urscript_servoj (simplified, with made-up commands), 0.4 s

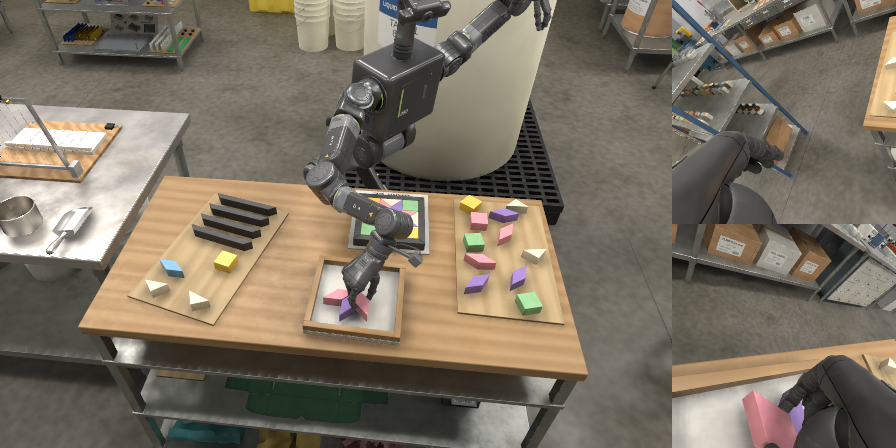R joints 67 57 -39 63 26 -102 82, 507 -641 66, 2 0 -100, -11 -99 0, 17, tips 14 24 124, 15 69 125, 7 45 62, -10 43 56, -22 41 51. L joints 164 62 -86 106 115 -116 51, 266 288 451, 0 0 -100, -100 0 0, 96, tips 15 12 123, 21 -106 124, 4 -106 125, -13 -107 122, -28 -104 102. Torso joints 239. Base. Camera 1071 -1228 1100, -54 48 -69, 67 74 -1
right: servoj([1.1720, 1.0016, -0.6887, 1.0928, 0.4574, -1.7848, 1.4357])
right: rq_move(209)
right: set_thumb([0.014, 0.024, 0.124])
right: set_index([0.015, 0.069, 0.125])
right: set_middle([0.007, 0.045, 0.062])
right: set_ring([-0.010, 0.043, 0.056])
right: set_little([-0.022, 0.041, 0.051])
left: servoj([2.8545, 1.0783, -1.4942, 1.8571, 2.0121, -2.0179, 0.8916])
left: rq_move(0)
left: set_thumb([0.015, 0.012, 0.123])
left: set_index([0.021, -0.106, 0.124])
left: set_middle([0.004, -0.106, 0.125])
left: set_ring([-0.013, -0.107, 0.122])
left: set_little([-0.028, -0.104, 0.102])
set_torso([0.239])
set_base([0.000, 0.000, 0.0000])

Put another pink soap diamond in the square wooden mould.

right: servoj([1.1611, 1.0083, -0.6845, 1.1066, 0.4634, -1.7891, 1.4420])
right: rq_move(204)
right: set_thumb([0.014, 0.023, 0.124])
right: set_index([0.015, 0.070, 0.125])
right: set_little([-0.021, 0.041, 0.051])
set_base([0.000, 0.000, 0.0002])
